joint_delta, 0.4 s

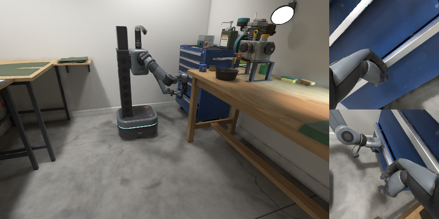R joints 35 47 -53 104 60 -63 11, 518 -102 485, -27 -7 -96, 67 70 -25, 20, tips 17 29 124, 25 65 125, 6 65 124, -14 66 121. L joints 43 30 -103 56 -40 -52 145, 616 130 331, 53 1 -85, -85 -1 -53, 6, tips 17 -36 124, 24 -58 125, 6 -58 125, -14 -58 121. Torso joints 345. Base. Camera -227 -1806 1126, 28 86 -42, 96 -29 3

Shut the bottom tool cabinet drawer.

R500500500500500500500501t500499500i500500500m500500500r500500500 L506489503473500520507503t499500500i500500500m500495501r500500500
